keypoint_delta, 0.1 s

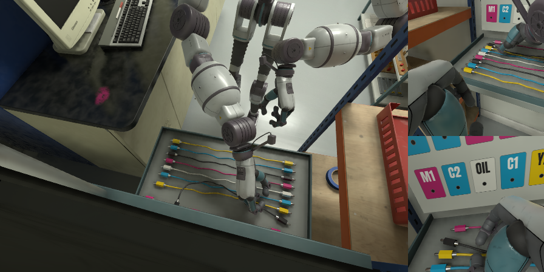R 151 709 123, 56 76 -32, -48 -1 -88, 6, tips 24 39 133, 27 77 135, 8 54 93. L 201 694 432, -40 89 -21, -45 1 89, 17, tips 24 -32 133, 25 -84 135, 9 -55 93. Base. Camera 1539, -7 88 46, 100 7 0

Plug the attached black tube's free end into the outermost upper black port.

R500515481512491499509490491t500500500i500500500m500500500 L500501500500499501500500501t500500500i500500500m500500500 B500500500
